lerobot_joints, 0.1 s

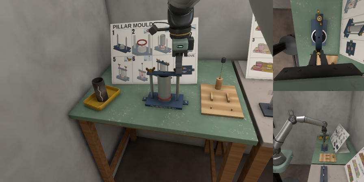R joints -37 36 -18 78 11 69 101, 572 259 156, -1 0 -100, 99 13 -1, 12. Torso joints 438. Camera 8 213 460, 77 30 -57, 29 -95 -11
{"j1.pos": -37.3, "j2.pos": 35.5, "j3.pos": -17.9, "j4.pos": 77.7, "j5.pos": 11.2, "j6.pos": 69.0, "j7.pos": 101.2, "grip.pos": 11, "t1.pos": 437.9}

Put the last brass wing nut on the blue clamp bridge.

{"j1.pos": -41.3, "j2.pos": 36.3, "j3.pos": -24.1, "j4.pos": 78.0, "j5.pos": 14.9, "j6.pos": 68.9, "j7.pos": 126.9, "grip.pos": 0, "t1.pos": 437.8}
